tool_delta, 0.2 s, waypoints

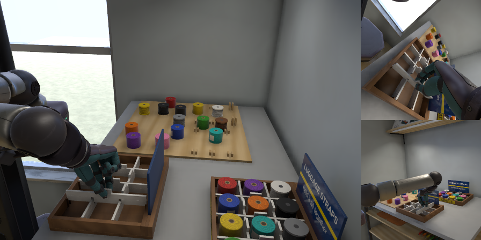R -159 393 494, 29 96 1, 4 -2 100, 2, tips 15 37 125, 24 55 125, 7 54 126, -10 41 60, -21 39 55. Base. Camera 455, 1 41 91, 100 -2 0

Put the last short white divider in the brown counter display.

R500501500499500500498t500505498i499498500m499498498r500499500l500502501 B500499500
